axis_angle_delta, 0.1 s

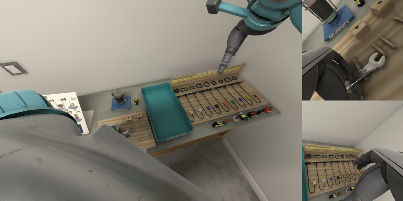R 458 22 577, 0 0 -100, 100 0 0, 96, tips 15 -12 123, 21 106 124, 4 106 125. L 203 381 10, -9 -11 -99, -65 -75 14, 13, tips 17 -27 107, 18 -67 108, 6 -43 74. Base. Camera 76 41 781, 51 33 -79, 55 -84 0

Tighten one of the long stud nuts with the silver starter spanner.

left position: 0.0 0.0 0.0; rotation: 0.11 -0.24 -0.96 0.1; gripper: 0.8; thumb: 0.0 -0.5 0.0; index: 0.0 0.5 0.0; middle: 0.0 0.0 -0.1
